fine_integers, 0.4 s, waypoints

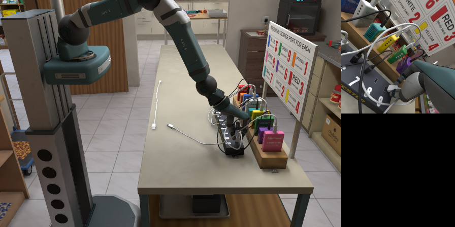R 682 -155 70, 6 -16 -98, 99 -7 8, 5, tips 14 32 125, 16 58 126, 6 45 63. Base. Camera 464 -1083 639, -4 89 -45, 100 3 -1
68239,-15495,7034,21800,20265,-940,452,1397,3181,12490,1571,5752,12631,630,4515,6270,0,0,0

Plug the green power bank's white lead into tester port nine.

68280,-15508,6620,21797,20259,-930,0,1527,4315,12212,1702,4632,12328,627,4517,6262,0,0,-1
